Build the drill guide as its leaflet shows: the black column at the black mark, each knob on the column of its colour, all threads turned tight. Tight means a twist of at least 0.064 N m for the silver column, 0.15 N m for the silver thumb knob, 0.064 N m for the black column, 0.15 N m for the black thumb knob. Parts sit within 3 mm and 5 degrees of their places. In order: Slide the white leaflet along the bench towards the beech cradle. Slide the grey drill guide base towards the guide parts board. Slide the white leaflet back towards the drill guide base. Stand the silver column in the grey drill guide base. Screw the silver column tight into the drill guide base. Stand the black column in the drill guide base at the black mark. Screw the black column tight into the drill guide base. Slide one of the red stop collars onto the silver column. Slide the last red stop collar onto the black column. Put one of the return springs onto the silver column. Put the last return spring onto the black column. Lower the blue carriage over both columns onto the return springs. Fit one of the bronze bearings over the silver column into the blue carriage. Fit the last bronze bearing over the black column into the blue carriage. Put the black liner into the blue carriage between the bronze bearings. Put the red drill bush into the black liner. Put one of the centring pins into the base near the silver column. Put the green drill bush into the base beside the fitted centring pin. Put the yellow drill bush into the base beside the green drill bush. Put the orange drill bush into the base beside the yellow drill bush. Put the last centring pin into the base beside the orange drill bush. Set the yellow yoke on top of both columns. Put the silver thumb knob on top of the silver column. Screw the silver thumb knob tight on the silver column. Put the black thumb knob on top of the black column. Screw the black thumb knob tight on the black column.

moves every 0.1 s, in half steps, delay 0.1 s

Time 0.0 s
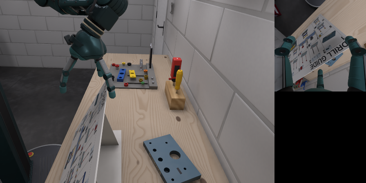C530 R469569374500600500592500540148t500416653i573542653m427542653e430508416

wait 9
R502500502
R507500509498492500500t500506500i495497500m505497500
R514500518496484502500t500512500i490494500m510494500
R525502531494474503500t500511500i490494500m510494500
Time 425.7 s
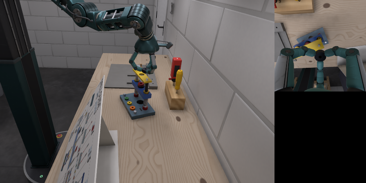C530 R513583433500600500448500415027t500478636i519511636m482510636e448530454

R505508503i496495497m504496497
R505510503i496495497m504496497
R502510501i496495497m504496497
R502510501t500503499i496495497m504496497
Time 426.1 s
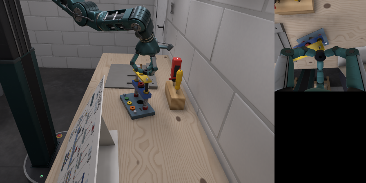C530 R514585433500600500448500415027t500478636i519511636m482510636e448529454

R504508501i496495497m504496497
R505510503i496495497m504496497
R505510503i496495497m504496497
R502510501i496495497m504496497
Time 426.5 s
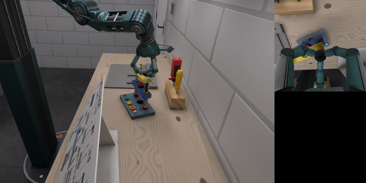C530 R514587434500600500448500415026t500478636i519511636m482510636e449528454

R502508500i496495497m504496497
R500510500i496495497m504496497
R500510500i496495497m504496497
R500512500i496495497m504496497
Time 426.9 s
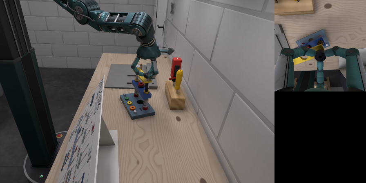C530 R515590434500600500448500415026t500478636i519511636m482510636e450528454

R500510500i496495497m504496497
R498506500500500502500t500503498i495495496m504495496
Ri496495497m504496497
Ri495494496m505495496
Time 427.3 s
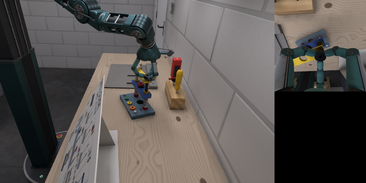C530 R515591434500600500448500415026t500478636i519511636m482510635e450527454

Rt500504498i494494496m506495496
R498502500500502500500i493493495m506494495
R498502500500526500500i493493495m506494495
R498502500500558500500i493493495m506494495
R498502500500576500500i493493496m506494496
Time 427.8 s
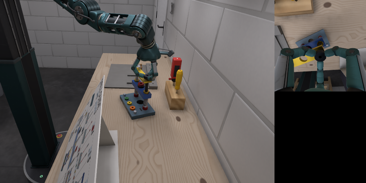C530 R515591434500600500437500423026t500478635i519511636m482510635e447534456

R499502502500590500500i493493496m506494496
R499502502500602500500i493493496m506494496
R499502502500608500500i493493495m506494495
R499502502500602498500i493493495m506494495
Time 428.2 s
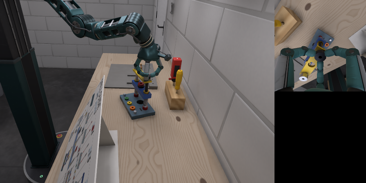C530 R515591434499600500404499471026t500478635i519511636m482510635e442544462

R499502502500566498500i493493495m506494495
Ri493493495m506494496
Ri494493496m506494496
R499500502i494493496m506494496
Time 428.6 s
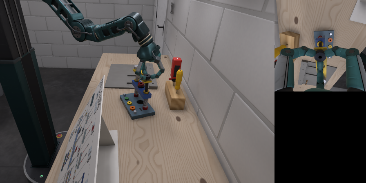C530 R515591434500600501402500520026t500478635i518511636m482510635e440549466

Rt500505498i494493496m506494496
R499496502i494493495m506494496
R499492502i493493495m506494496
R499492502i493493495m506494496
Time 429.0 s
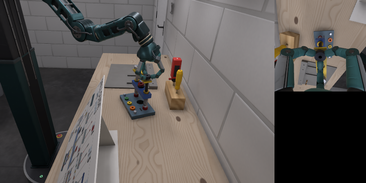C530 R515591434500600501402500520026t500478636i518511636m482510636e440549467

R499492502i493493495m506494495
Ri493493495m506494495
Ri493493495m506494495
Ri493493495m506494495
Ri493493495m506494495
Ri493493495m506494495
Ri493493495m506494495
R499498502i494493495m506494495
Ri494493495m506494495
Ri494493495m506494495
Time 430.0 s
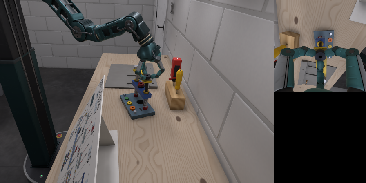C530 R515591434500600500402500520026t500478636i519511636m482510636e440549467

Ri494493495m506494495
R498498500i494493495m506494495
Ri494493495m506494495
Ri494493495m506494495
Ri494493495m506494495
Ri494493495m505494496
R499496502500498500500t500502499i497497498m503497498
R499494502500496500500t500499500i500500501m501500500
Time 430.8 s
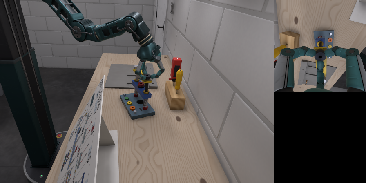C530 R515591434500600501402500519026t500478636i519511636m482510636e440549466

R499492502500494500500i501500500m499501500
R499494502500490500500t500498500i501501500m498501500
R500498500498464509500t500498500i502501499
R503504497497424523500t500497500i503502499m497502500
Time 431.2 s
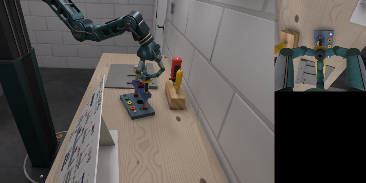C530 R515590434497600500400497506031t500475636i520512637m481511636e442547465

R505506497495400530500t500496500i504502500m495503500
R504504499491394531500
R502500501487392524500
R499498502487388513500
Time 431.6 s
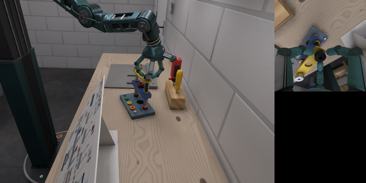C530 R515591434481597487421477444039t500472636i524514636m476514636e451532461

R497498503493384506500
R498498500497382503500
R500498498500382500500
R500502498500382500500
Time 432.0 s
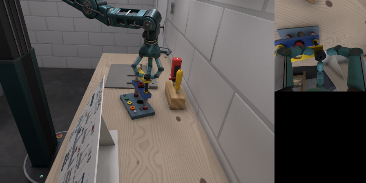C530 R515591433501595470503470405040t500471636i524514636m476514636e456523461

R500502498500382500500
R500500502500382502500
R500498502500384502500
R500498502500382500500
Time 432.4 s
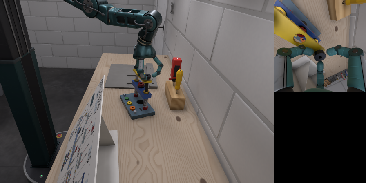C530 R516591433523596482575471441040t500471636i524514636m476514636e457521461

R500498502500380500500
R500500502500382500500
R500500502500382500500
R499500502498382500500
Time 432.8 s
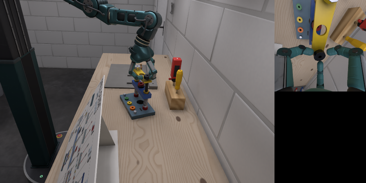C530 R516591434529595507593470522040t500471636i524514636m476514636e456522461

R500500502498384500500
R500502502498384500500
R500500500500382500500
R500500500500382500500
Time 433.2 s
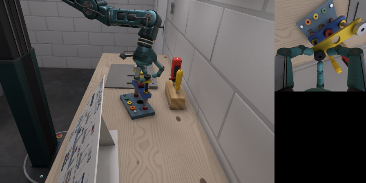C530 R516591435513595527542470586040t500471636i524514636m476514636e456524462

R500498500500382500500
R500500500498382500500
R500500500500382498500
R500502500500382498500
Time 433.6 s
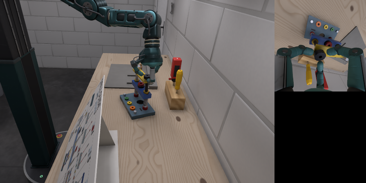C530 R515591435490595528470470591040t500471636i524514636m476514636e456524462

R500502498500404498500
R501500498500452498500
R500498498500488500500
hold
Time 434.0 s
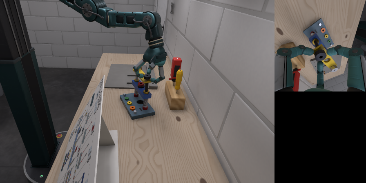C530 R515591434478596519427471561040t500471636i524514636m476514636e455526462

R500500500
hold
hold
Rt500506500i496497500m504498500
hold
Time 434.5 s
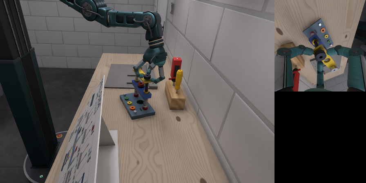C530 R515591434478596519427470562040t500471636i524514636m476514636e455525462

Rt500506500i496497500
Rt500499500i499500500m500500501
Rt500502498i495497496m505497497
Rt500507495i489493492m511494493
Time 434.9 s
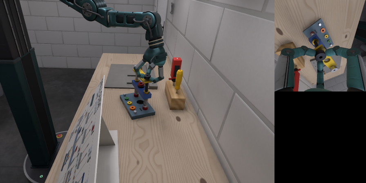C530 R515591434478596519427470562031t500476636i520512636m479512636e455525462

Rt500511494i484491489m515491489
Rt500507497i488493493m511494493
R500498500500522500500t500505498i490494494
R500498500500568500500m509495495
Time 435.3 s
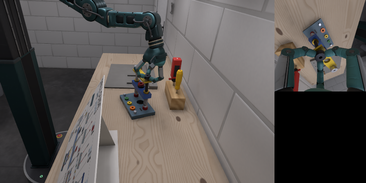C530 R515591435479596521431471566026t500479635i519511635m481511635e455526462

R500498500500604500500
R498498500500616500500t500504497i491495494m508495495
R499498502500618500500
R500500502500618502500
